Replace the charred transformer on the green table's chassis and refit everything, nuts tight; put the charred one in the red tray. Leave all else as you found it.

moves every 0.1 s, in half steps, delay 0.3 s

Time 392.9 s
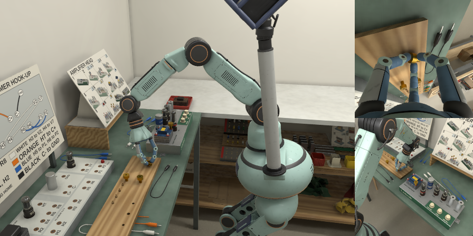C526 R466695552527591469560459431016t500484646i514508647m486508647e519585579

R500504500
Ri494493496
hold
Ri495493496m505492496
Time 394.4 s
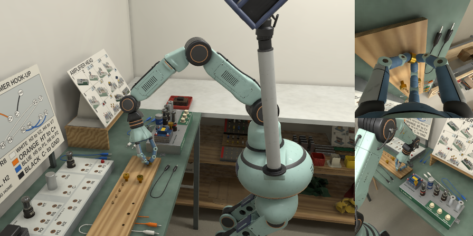C526 R466694552527591469559459431011t500484647i511507645m490507646e519585579

R502478501505500504500
R503482499511500509500
R505490498520500518500
R507498499527500523500
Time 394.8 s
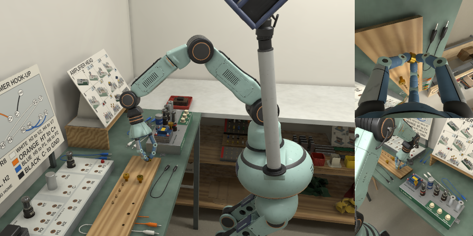C526 R466689552527591469560459431011t500483647i511506646m489506646e521583579

R508500497534500526500
R508502497537500530500
R508502497536500532500i498493497m502493497
R510502498536500532500
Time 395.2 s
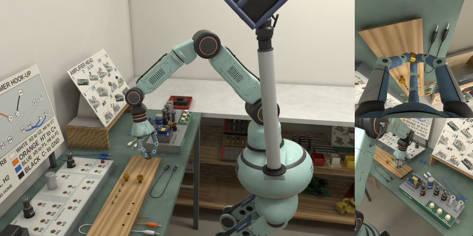C526 R466687552515597482563476426011t500483647i510506646m490506646e528577577

R509502495539500531500
R509504495539500531500
R508506497538502532500
R508506497538502532500
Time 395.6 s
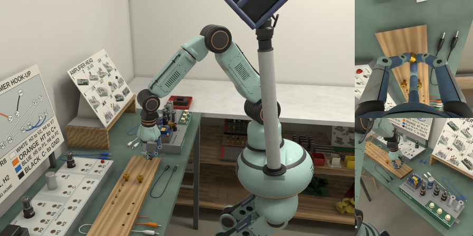C526 R467688552493599509565512425011t500483647i510506645m490506645e536571571

R508506497538500532500
R508506497538500532500
R507506499538500532500
R507506499538500532500
